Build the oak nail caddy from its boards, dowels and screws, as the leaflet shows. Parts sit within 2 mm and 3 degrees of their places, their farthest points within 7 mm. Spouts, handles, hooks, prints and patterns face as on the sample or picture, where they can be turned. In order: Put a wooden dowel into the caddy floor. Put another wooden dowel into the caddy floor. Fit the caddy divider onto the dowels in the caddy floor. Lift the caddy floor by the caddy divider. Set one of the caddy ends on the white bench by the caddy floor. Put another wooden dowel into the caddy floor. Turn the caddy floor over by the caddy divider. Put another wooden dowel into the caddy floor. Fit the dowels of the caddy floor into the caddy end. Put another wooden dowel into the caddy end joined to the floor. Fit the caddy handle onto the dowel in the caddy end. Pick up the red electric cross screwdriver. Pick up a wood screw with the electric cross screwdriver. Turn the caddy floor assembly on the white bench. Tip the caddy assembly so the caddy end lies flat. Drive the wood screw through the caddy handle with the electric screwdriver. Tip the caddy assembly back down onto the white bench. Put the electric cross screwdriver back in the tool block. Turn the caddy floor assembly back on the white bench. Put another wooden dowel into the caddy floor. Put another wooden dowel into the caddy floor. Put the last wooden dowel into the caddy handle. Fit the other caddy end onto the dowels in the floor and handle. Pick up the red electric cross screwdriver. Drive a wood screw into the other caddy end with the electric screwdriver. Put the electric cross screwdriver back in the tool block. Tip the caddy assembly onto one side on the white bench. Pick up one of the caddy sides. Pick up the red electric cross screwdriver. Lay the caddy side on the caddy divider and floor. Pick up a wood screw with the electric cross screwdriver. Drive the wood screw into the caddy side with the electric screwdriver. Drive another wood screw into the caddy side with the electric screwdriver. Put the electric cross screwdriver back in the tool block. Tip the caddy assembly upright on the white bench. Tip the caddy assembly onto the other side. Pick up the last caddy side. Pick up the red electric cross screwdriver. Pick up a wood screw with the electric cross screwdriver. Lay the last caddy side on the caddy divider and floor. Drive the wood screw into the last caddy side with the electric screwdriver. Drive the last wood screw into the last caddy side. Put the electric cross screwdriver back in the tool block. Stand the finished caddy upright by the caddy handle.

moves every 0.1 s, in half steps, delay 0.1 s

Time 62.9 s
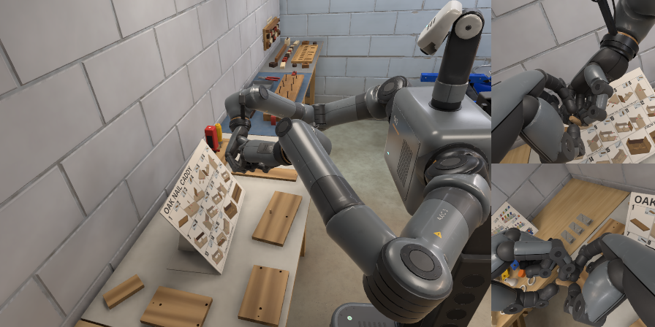C535 R495633434560544433420540455000t517537607i525554609m506545564r486543557e556643520 L495629432475588541590537476003t517468607i525440609m506456575r487460566e548603319

Lt500497500i500505500
Li500505500
Lt500498500i500505500
Lt500501500i500501499
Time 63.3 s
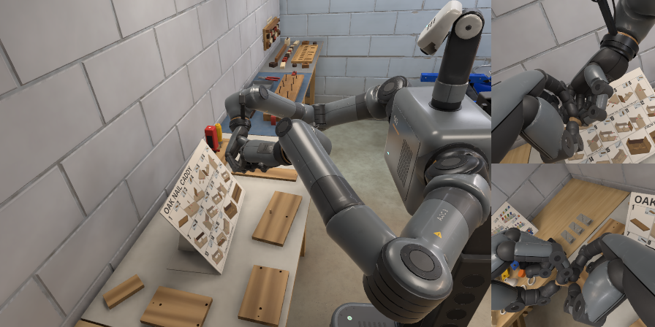C535 R495633434560545433420540455000t517537607i525554609m506545564r486543557e556643520 L495629432475588541590537476000t517465608i525444609m506456575r487460566e548603319

Lt501498498i500503497m500500498r500500498
R500498500 Lt501497498i500503497m500500497r500500497
hold
Lt500496498i499505498m500500497r500500497
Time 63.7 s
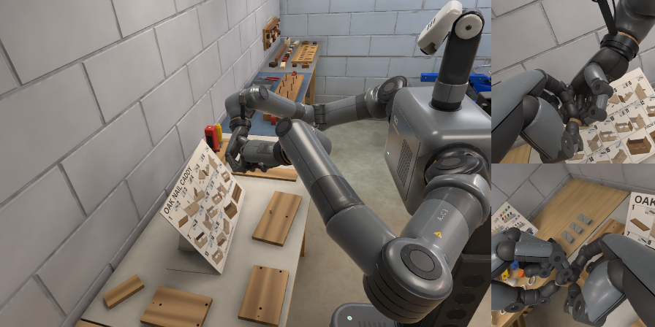C535 R495633434560545433420540455000t517537607i525554609m506545564r486543557e556643520 L495629432475588541590537476000t518465607i525445609m506456574r487460565e548603319

Lm500500497r500500497
Lm500500497
Lt501497499i500504498m500500497r500500497
Lt501498500i500503499m500500497
